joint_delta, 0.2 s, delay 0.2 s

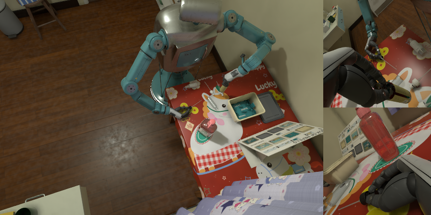R joints 46 52 -92 86 -143 -35 -89, 418 -121 692, -13 97 -23, 99 13 0, 4, tips 15 36 124, 21 55 126, 4 56 125. L joints 67 52 -53 125 91 -79 -25, 400 148 882, 0 8 -100, 0 100 8, 11, tips 15 -31 124, 21 -56 126, 4 -58 125. Torso joints 210. Base. Camera 834 -537 2061, -34 17 -93, 39 92 3

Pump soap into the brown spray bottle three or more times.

R500501501502501502499498t500499500i500500500m500500500 L555387449533421452568489t501492498i500505498m500501500 B500500500
